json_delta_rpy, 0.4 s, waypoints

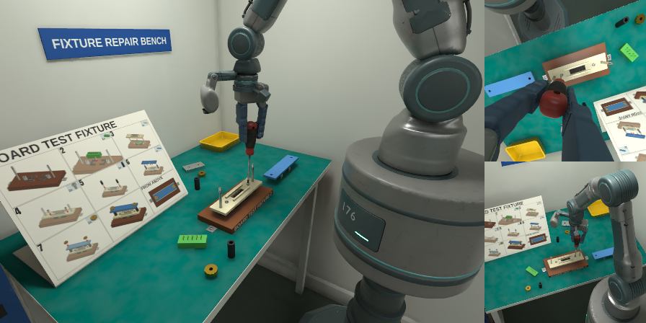R 346 -285 211, 1 -1 -100, 100 7 1, 31. Base. Camera 589 408 483, -29 -85 -43, -95 32 0

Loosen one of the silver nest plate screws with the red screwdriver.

{"arm": {"position": {"x": -8.2, "y": 8.8, "z": -2.2}, "rotation": {"roll": 0.6, "pitch": 0.5, "yaw": 51.1}, "grip": 0.24}, "base": {"forward": -0.1, "left": 0.0, "turn_left": 0.0}}
